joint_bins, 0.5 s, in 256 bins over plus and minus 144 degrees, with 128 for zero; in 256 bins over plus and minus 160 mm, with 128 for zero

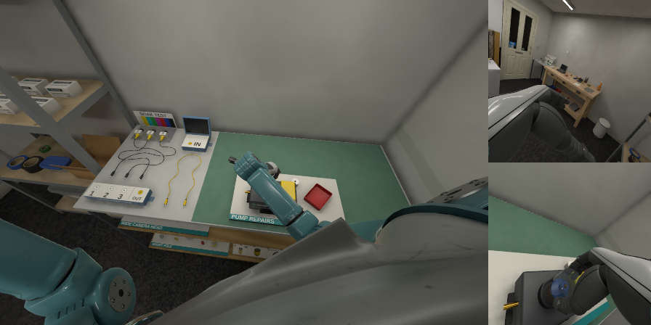R joints 10 3 -13 94 -32 -101 85, 407 -286 963, 0 0 -100, 20 -98 0, 48, tips 16 16 124, 21 79 125, 4 79 125. L joints 31 -9 4 137 114 98 -100, 409 409 1357, 79 38 -48, 43 -90 0, 96, tips 15 12 123, 21 -106 124, 4 -106 125. Torso joints 521. Base. Head -26 51. Camera 87 -33 1573, 57 -28 -78, -44 -90 0

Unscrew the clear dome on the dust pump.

122 143 122 139 145 144 109 87 128 129 128 128 126 127 129 126 128 128 128 128 128 128 128 128 255 128 128 128 128 128 128 128 128 128 128 128 128 128 128 128
